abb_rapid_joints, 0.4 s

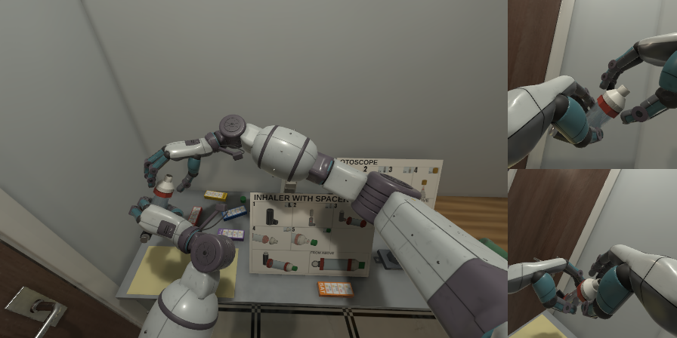R joints 75 19 -68 89 127 -56 -57, 560 233 333, -31 53 -79, -20 78 60, 60, tips 22 18 153, 34 99 154, 9 98 154. L joints 8 10 -26 130 100 93 -80, 524 270 270, 75 47 -47, 16 -81 -56, 40, tips 24 -25 153, 33 -86 154, 9 -85 155. Torso joints 551. Base. Camera 137 -4 738, 76 -3 -65, -5 -100 0
T_ROB_R: MoveAbsJ [74.7,19.2,-68.2,88.7,127.4,-56.5,-57.0], vmax, fine, tool0;
T_ROB_R: g_MoveTo 60.4;
T_ROB_R: Set_thumb [21.6,17.6,152.9];
T_ROB_R: Set_index [33.6,98.7,154.2];
T_ROB_R: Set_middle [9.0,98.2,154.2];
T_ROB_L: MoveAbsJ [8.1,10.2,-26.1,130.1,100.0,92.5,-79.6], vmax, fine, tool0;
T_ROB_L: g_MoveTo 39.6;
T_ROB_L: Set_thumb [24.3,-25.4,153.1];
T_ROB_L: Set_index [33.4,-86.0,154.3];
T_ROB_L: Set_middle [8.5,-84.8,154.7];
Set_torso [550.8];
Set_base [0.0,0.0,0.0];

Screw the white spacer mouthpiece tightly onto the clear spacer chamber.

T_ROB_R: MoveAbsJ [75.0,19.1,-68.5,88.6,127.2,-56.5,-56.6], vmax, fine, tool0;
T_ROB_R: g_MoveTo 47.6;
T_ROB_R: Set_thumb [21.7,24.4,152.9];
T_ROB_R: Set_index [33.6,91.6,154.2];
T_ROB_R: Set_middle [8.9,90.0,154.2];
T_ROB_L: g_MoveTo 25.2;
T_ROB_L: Set_thumb [27.1,-63.6,141.0];
T_ROB_L: Set_index [31.5,-66.5,148.5];
T_ROB_L: Set_middle [7.8,-66.4,147.2];
